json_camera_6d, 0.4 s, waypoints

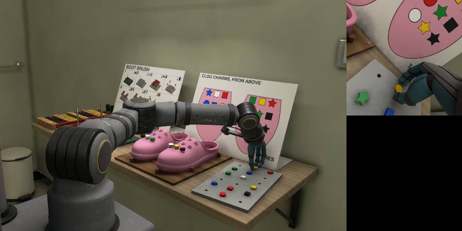R 273 165 1044, -3 97 24, 69 -15 71, 25, tips 12 20 105, 20 58 106, 6 58 105. Base. Camera 420, 3 -97 -24
{"arm": {"position": [0.273, 0.165, 1.044], "rotation": [-0.723, -0.184, 0.666, 0.691, -0.155, 0.706], "gripper": 0.025, "thumb": [0.012, 0.020, 0.105], "index": [0.020, 0.058, 0.106], "middle": [0.006, 0.058, 0.105]}, "base": [0.000, 0.000, 0.000]}

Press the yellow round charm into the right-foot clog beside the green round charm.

{"arm": {"position": [0.272, 0.169, 1.045], "rotation": [-0.722, -0.184, 0.667, 0.691, -0.156, 0.706], "gripper": 0.018, "thumb": [0.012, 0.027, 0.105], "index": [0.020, 0.051, 0.106], "middle": [0.006, 0.053, 0.105]}, "base": [0.000, 0.000, 0.000]}
